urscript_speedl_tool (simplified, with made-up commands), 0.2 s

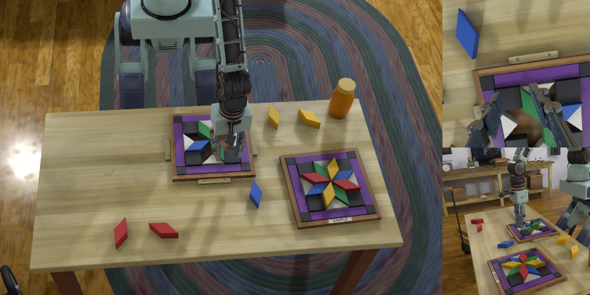R 75 1261 886, 0 100 0, -98 0 -22, 44. Base. Camera 1334, 4 81 58, 100 -4 0

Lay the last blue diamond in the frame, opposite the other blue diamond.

speedl(in_tool([0.172, -0.084, -0.009, 0.00, 0.00, -0.37]), a=5)
rq_move(172)
set_base([0.000, 0.000, 0.00])
